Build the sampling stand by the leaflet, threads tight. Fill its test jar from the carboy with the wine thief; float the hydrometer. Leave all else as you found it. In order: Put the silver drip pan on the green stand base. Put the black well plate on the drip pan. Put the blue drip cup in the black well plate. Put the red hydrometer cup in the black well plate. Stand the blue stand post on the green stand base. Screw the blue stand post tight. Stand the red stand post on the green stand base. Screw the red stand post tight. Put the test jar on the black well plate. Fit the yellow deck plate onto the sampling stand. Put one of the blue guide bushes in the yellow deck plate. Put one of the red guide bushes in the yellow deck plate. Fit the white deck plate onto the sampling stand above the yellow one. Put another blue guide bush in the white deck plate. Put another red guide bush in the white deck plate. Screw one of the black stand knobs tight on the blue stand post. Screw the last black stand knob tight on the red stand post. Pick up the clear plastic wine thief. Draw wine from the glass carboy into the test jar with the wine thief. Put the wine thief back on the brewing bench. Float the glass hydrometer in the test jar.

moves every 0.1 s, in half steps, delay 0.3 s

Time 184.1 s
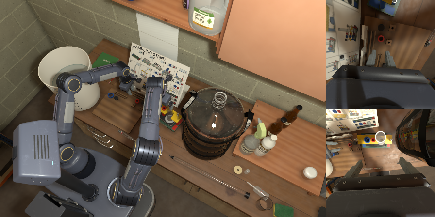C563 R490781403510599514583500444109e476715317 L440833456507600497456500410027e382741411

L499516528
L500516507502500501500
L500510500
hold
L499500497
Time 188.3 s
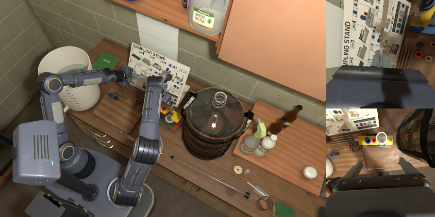C563 R490781404510598514583500444109e477715318 L456810468566561544475573436008e365729404

L568506448551482494500
L574510436552480500500
L575510429553478503500
L578510429547480504500
L582510426529488502500e604552459
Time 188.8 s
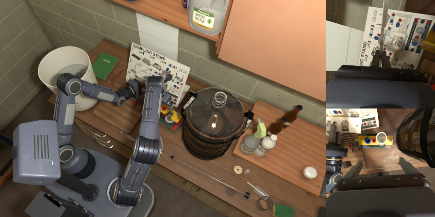C563 R490781404510598514583500444109e477715318 L473811458572519566500596472008e385734405

L582512426e573540463
L560510431e549526467
L532508438e532514473
L501504446e516504482
L477504455
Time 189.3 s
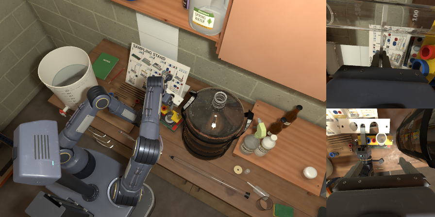C563 R490781404510598514583500444109e476715318 L495815438564500577499600500008e417746393

L468504461
L473504468
L482506479
L491506492
L497506498
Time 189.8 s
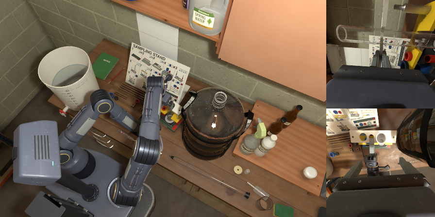C563 R490781404510598515583500444109e476715318 L492817425564501577499600500008e421746388

L498504499
hold
hold
hold
hold
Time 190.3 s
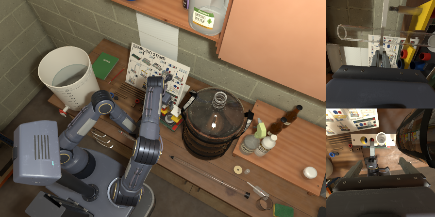C563 R490781404510598514583500444109e476715318 L491818424564501577499600500008e422747387

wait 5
L498500499
L497504498
L497506498
L498508499
L498510499
L497512498
L497512498
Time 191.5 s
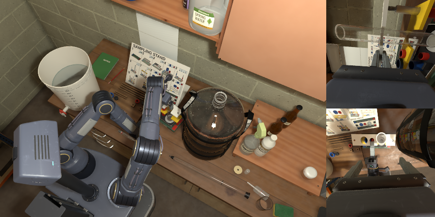C563 R490781404510598515583500444109e476715318 L491820424564501577499600500008e422748387

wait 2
L497506498
hold
L497510498
L497518498
L497522498
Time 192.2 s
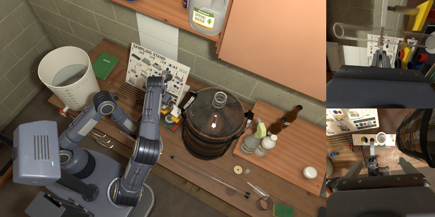C563 R490781404510598515583500444109e477715318 L491821424564499577502600499008e423750388

L497522498
L497518498
hold
hold
hold
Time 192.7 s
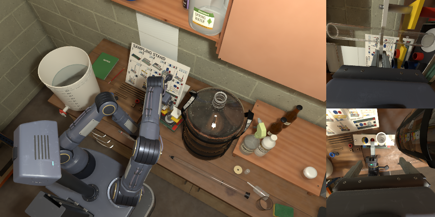C563 R490781404509598514583500444109e477715318 L491824424564500577500600500008e425752388

L498498499500500500500
hold
hold
hold
L498498499500500500512
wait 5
R498498496 L495500497
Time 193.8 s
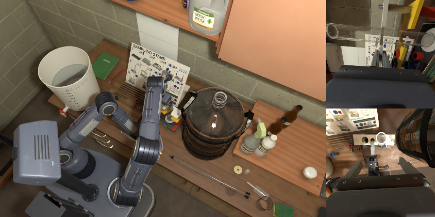C563 R490781404510598515583500444109e476715318 L491824424564500577500600500015e425752388

R500496474 L474504481494502498500
R505492444 L445510463484506495505
R508486415 L434516482465512488500
R510484398 L434526518448520481508
R510486395 L437528536438524478500e392480588
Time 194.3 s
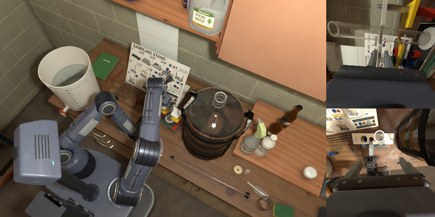C563 R491781400510598514583500444109e477714316 L487825421565502576501600496020e424751388

R511486393 L434526537434522477503e374482586
R508488405 L433522531432508483500
R507490426 L432518528432492492500
R506494449 L436512526431484497500
R503496466 L435510525428482497505
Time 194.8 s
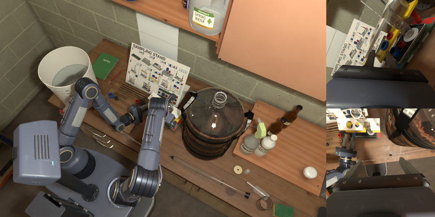C563 R494777373510598515583500444109e475711290 L470832427579525557513583445031e402745405

R499496483498502499500 L435508520431482497500
R498498492 L435506520431480497500
R498498496 L439506521431476501500
R499498497 L441506522435474506505
L438506523436470512500
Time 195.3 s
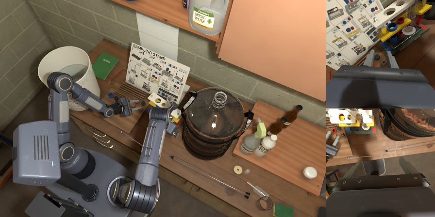C563 R495776363510598514582500443109e473711278 L452835433572555542528532410036e373736409

L440508524438468515503
L444506521438466515500
L444506521438466515500
L443506526454456516500
L444510533474444522504
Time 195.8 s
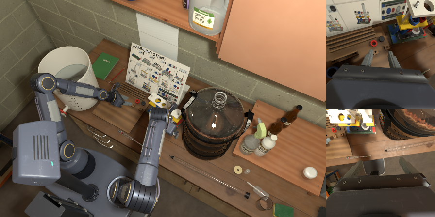C563 R495776363510598514582500443109e473711278 L436837440558579519553481418044e355733407

L446510532488438523500
L445512534494434525500
L442512536496432526500
L443512537496432526503
L443512535496432526500
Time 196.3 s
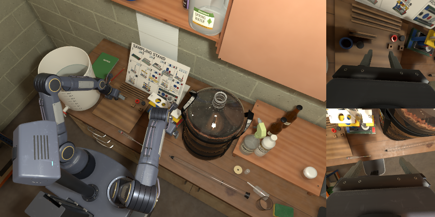C563 R495776363510598514582500443109e473711278 L421840449536592516588472462048e364727402

L442510532496432526500
L452508527496442521500
L461508520498454518500
L476512511500474512500
L490516505
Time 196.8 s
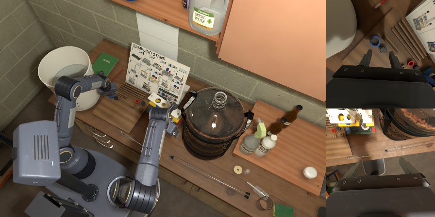C563 R495776363510598514582500443109e473711278 L406843458500597522597494525051e388727395

L496514502
L497508501
hold
hold
hold
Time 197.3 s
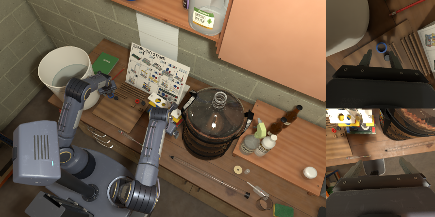C563 R495776363510598514582500443109e473711278 L402847461490597521591501541051e397732396

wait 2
L498512503
L497526508
L496536510
L495538508
L496536507
L498526503500500500460
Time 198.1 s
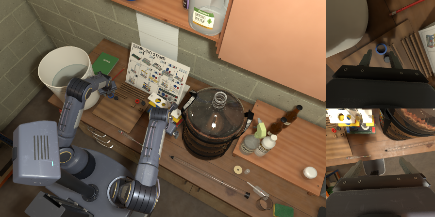C563 R495776363510598514582500443109e473711278 L402850462490597521592500540051e398734398

L497512501498500499460
L498504499499500497460
L498502499501500498460
L498500499500500500490
L498500499500500500490
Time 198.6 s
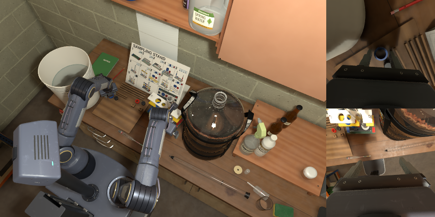C563 R495776363510598514582500443109e473711278 L401857464491597520592500540047e399740403

L498500499500500500490
hold
hold
hold
hold
L504470498500502500500
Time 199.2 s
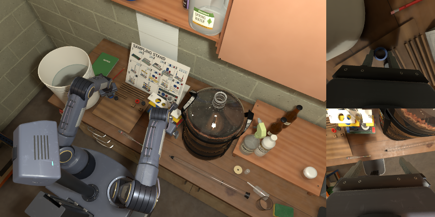C563 R495776363510598514582500443109e473711278 L401858464491598520592500540039e398740403

L514440492500508500500
L548430481500528500500
L579434469500550500500
L596438464500560500500
L602438463500560500500
L601440464500560500500
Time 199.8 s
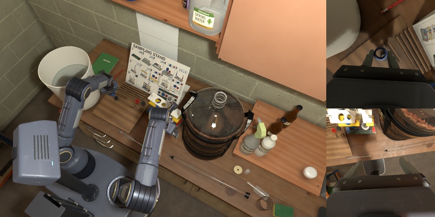C563 R495776363510598514582500443109e473711278 L408846461494598521597500526039e397733398

L600438461500560500500
L598440460500560500500
L597440462500558500500
L597440462499558497500
L601440460499560497500
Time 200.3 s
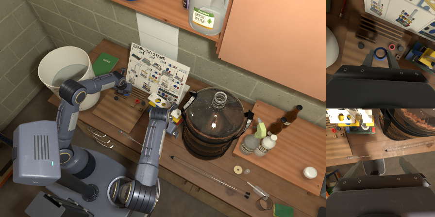C563 R495776363510598514582500443109e473711278 L436829451506597521595501469039e395725389

L598446460500560500500
L600454457500560500500
L606472456500560500500e543530506
L599494459500556500500e553540510
L578512466498544499500e545538512
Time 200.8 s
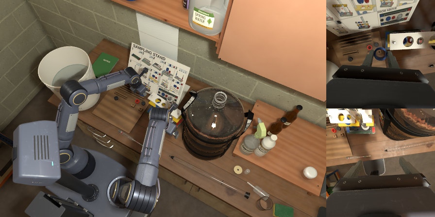C563 R495776363510598514582500443109e473711278 L464814441517597514563500422039e396725388

L549522479499528497500e530532512
L521526490499512497500e516520508
L505522496501504498500e508512505
L498512499
L497506501
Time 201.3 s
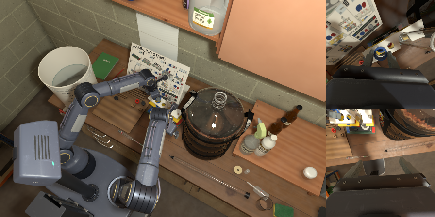C563 R495776363510598514582500443109e473712278 L485815432521598506527500404039e407734390

L497502501
hold
hold
hold
hold
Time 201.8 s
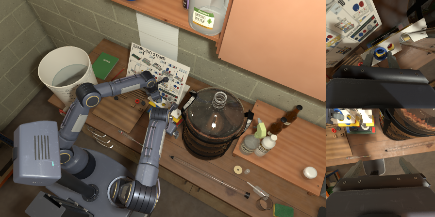C563 R495776363510598514582500443109e473712278 L485818432522597506527500404039e408736391

hold
hold
L496498500
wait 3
L496502500
L492506497
L494508498
L497508498
L498510499
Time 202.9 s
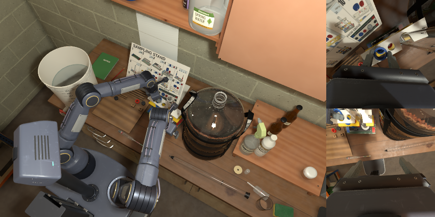C563 R495776363510598514582500443109e473712278 L485819432522597506527500404039e408736391

L498512499
L497510498
L497506498
hold
hold
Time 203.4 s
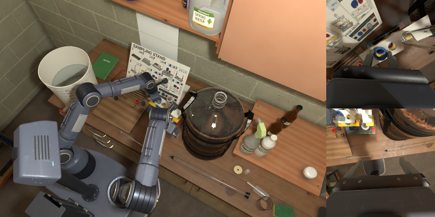C563 R495776363510598514582500443109e473712278 L484822432522597506527500404039e408736391

L498498499
hold
hold
hold
L498498499501500498510
hold
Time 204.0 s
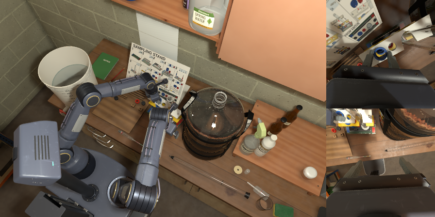C563 R495776363510598514582500443109e473712278 L484822432522597506527500404039e408736391

L497498498500500500500
hold
hold
hold
L493484500
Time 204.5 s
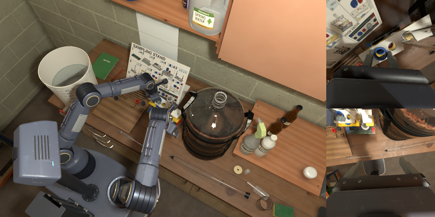C563 R495776363510598514582500443109e473712278 L484822432522597506527500404046e408736391

L481448497
L467434500
L449470510501498498497
L436520523500496496496
L428552532502494494500
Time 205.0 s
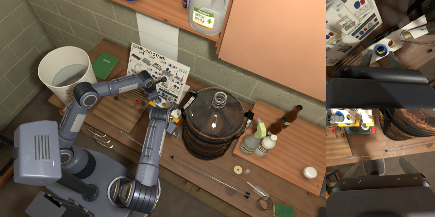C563 R495776363510598514582500443109e473712278 L482815432522597506527500404049e406734390

L423570536502494494497
L420574537503496492500
L420574537503496492500
L421572535503494492500
L428568532502494494496
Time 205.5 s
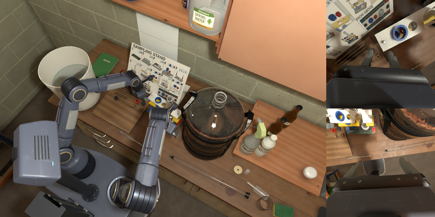C563 R495776363510598514582500443109e473712278 L464825440526596508531500405044e394729394

L441556526502496497500
L463540517502498497500
L483530508
L498518503
L502508501
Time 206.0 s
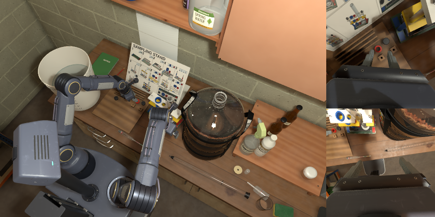C563 R495776363510598514582500443109e473712278 L445843448531594512535500406040e384733404

L500504500
hold
hold
hold
hold
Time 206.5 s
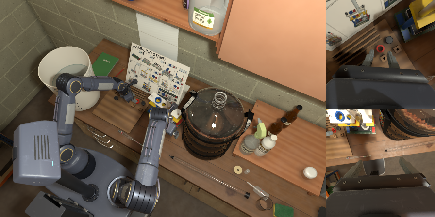C563 R495776363510598514582500443109e473712278 L445847450532594512535500406040e384736407

hold
L503510499
L509522501
L512532503
L512538503
L510534504
L508524503500500500460
L503512499
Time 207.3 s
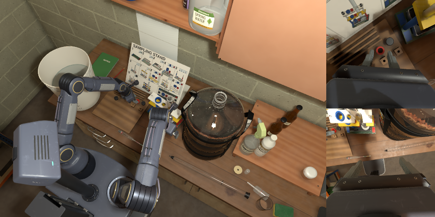C563 R495776363510598514582500443109e473712278 L447852450532594512535500406040e386739408

L500502500
hold
hold
hold
hold
